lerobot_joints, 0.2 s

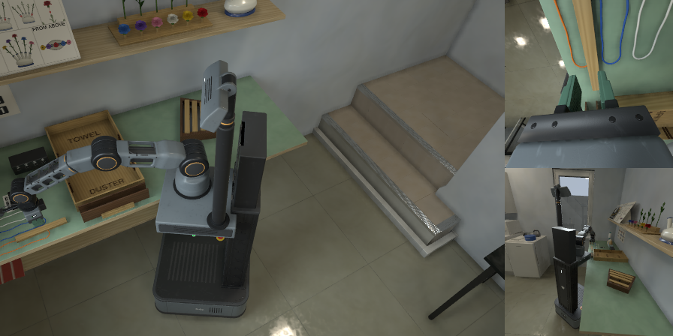R joints -17 67 53 1 60 -17, 645 181 92, 0 1 -100, 56 -83 -1, 30. Torso joints 566. Base. Camera -69 1021 1534, -7 -64 -77, -99 -3 11
{"j1.pos": -17.1, "j2.pos": 67.2, "j3.pos": 52.8, "j4.pos": 0.5, "j5.pos": 59.8, "j6.pos": -17.4, "grip.pos": 32, "t1.pos": 565.6, "forward.pos": 0.0, "left.pos": 0.0, "turn_left.pos": 0.0}

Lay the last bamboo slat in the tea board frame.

{"j1.pos": -17.0, "j2.pos": 67.2, "j3.pos": 52.9, "j4.pos": 0.5, "j5.pos": 59.7, "j6.pos": -17.4, "grip.pos": 32, "t1.pos": 565.6, "forward.pos": 0.0, "left.pos": 0.0, "turn_left.pos": 0.0}
